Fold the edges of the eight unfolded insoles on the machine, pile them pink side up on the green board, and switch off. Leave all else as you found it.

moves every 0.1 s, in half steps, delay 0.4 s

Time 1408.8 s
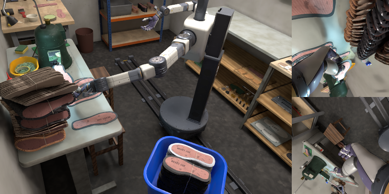C541 R507695719415498447491599511047t515516624i521578626m504578626r487578622l472580609e627665769 L407700494409488539516401506000t516465624i521450625m504452626r487453622l472451609e531667509

hold
hold
hold
hold
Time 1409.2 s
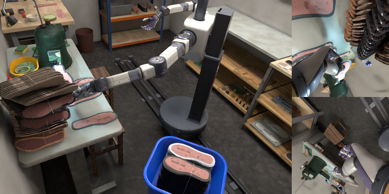C541 R507695719415498447491599511047t515516624i521578626m504578626r487578622l472580609e627665769 L407701494409488539516401506000t516465624i521450625m504452626r487453622l472451609e531667509

hold
hold
hold
hold
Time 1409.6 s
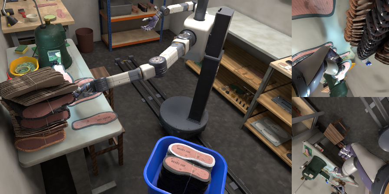C541 R507695719415498447491599511047t515516624i521578626m504578626r487578622l472580609e627665769 L407700494409488539516401506000t516465624i521450625m504452626r487453622l472451609e531667509

hold
hold
hold
hold
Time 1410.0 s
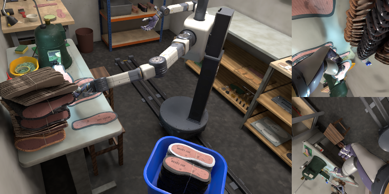C541 R507695719415498447491599511047t515516624i521578626m504578626r487578622l472580609e627665769 L407700494409488539516401506000t516465624i521450625m504452626r487453622l472451609e531667509

hold
hold
hold
hold
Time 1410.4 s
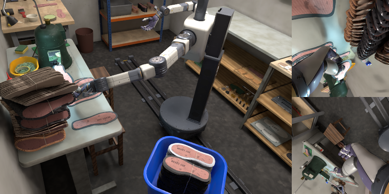C541 R507695719415498447491599511047t515516624i521578626m504578626r487578622l472580609e627665769 L407700494409488539516401506000t516465624i521450625m504452626r487453622l472451609e531667509

hold
hold
hold
hold
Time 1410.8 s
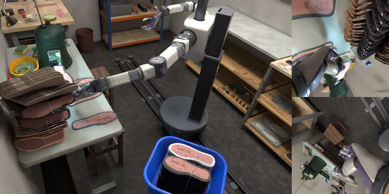C541 R507695719415498447491599511047t515516624i521578626m504578626r487578622l472580609e627665769 L407700494409488539516401506000t516465624i521450625m504452626r487453622l472451609e531667509

hold
hold
hold
hold
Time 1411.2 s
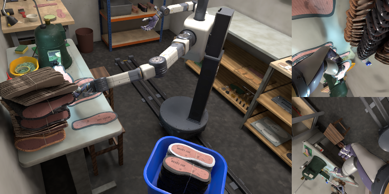C541 R507695719415498447491599511047t515516624i521578626m504578626r487578622l472580609e627665769 L407700494409488539516401506000t516465624i521450625m504452626r487453622l472451609e531667509

hold
hold
hold
hold
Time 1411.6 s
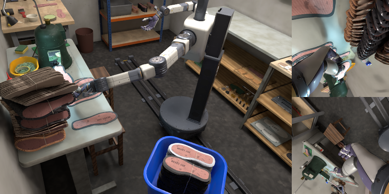C541 R507695719415498447491599511047t515516624i521578626m504578626r487578622l472580609e627665769 L407700494409488539516401506000t516465624i521450625m504452626r487453622l472451609e531667509

hold
hold
hold
hold
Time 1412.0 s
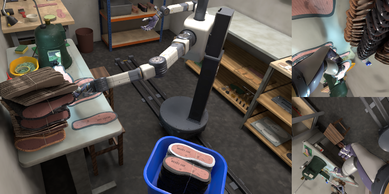C541 R507695719415498447491599511047t515516624i521578626m504578626r487578622l472580609e627665769 L407700494409488539516401506000t516465624i521450625m504452626r487453622l472451609e531667509

hold
hold
hold
hold
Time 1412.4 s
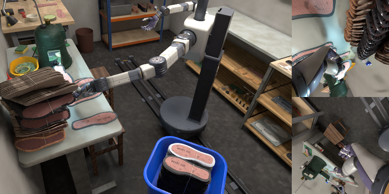C541 R507695719415498447491599511047t515516624i521578626m504578626r487578622l472580609e627665769 L407700494409488539516401506000t516465624i521450625m504452626r487453622l472451609e531667509

hold
hold
hold
hold
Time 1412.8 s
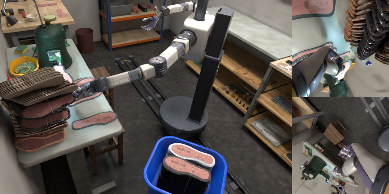C541 R507695719415498447491599511047t515516624i521578626m504578626r487578622l472580609e627665769 L407700494409488539516401506000t516465624i521450625m504452626r487453622l472451609e531667509

hold
hold
hold
hold
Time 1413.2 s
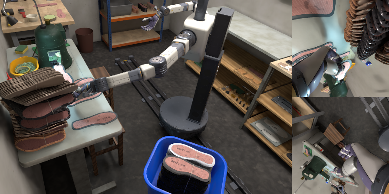C541 R507695719415498447491599511047t515516624i521578626m504578626r487578622l472580609e627665769 L407700494409488539516401506000t516465624i521450625m504452626r487453622l472451609e531667509

hold
hold
hold
hold
